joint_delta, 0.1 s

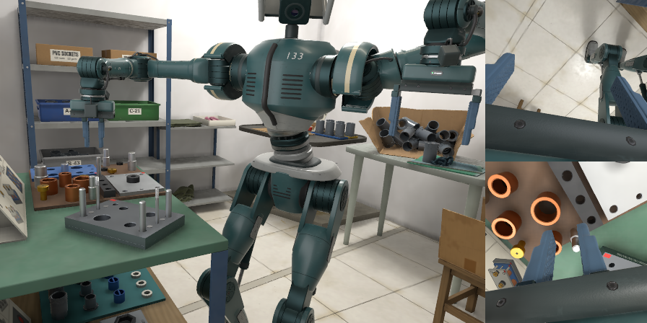R joints 87 79 -89 107 -92 88 -19, 404 -410 155, 1 0 -100, -72 69 -1, 26. L joints 29 115 -21 122 114 -88 21, 293 425 279, 0 0 -100, 0 -100 0, 110. Torso joints 380. Base. Camera 1037 505 361, -82 -53 -22, -55 83 5

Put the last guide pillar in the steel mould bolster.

R480577497519496480443500 L499500501500500500500500 B500500500
